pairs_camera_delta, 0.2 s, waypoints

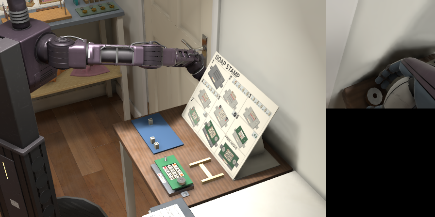R 217 -57 2014, 13 71 70, 84 30 -46, 39, tips 12 13 104, 20 65 105, 5 65 105, -8 33 56, -18 32 50. Base. Camera 1140, -3 -82 -57

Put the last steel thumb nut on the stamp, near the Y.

position x=+4 y=+3 z=-1 rotation rx=+0.0 ry=+0.3 rz=-0.3 grip=+1 thumb thumb_x=+0 thumb_y=+0 thumb_z=+0 index index_x=+1 index_y=+0 index_z=+0 middle middle_x=+0 middle_y=+1 middle_z=+0 ring ring_x=+0 ring_y=+0 ring_z=+0 little little_x=+0 little_y=+0 little_z=-1 | base forward=+0 left=+0 turn_left=+0.0
